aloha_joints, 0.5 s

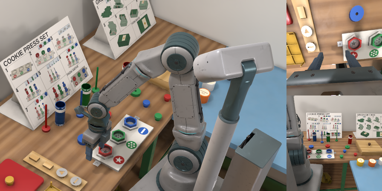R joints -17 10 6 139 -2 32 18, 353 118 100, 0 0 -100, 11 -99 0, 66. Torso joints 532. Base. Camera -344 1019 1367, 39 -65 -65, -78 -61 13
[-0.295, 0.167, 0.096, 2.421, -0.036, 0.554, 0.308, 0.60, 0.532, 0.000, 0.000, 0.000]

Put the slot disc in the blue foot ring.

[-0.509, 0.308, 0.150, 2.307, -0.090, 0.525, 0.618, 0.60, 0.532, 0.000, 0.000, 0.000]
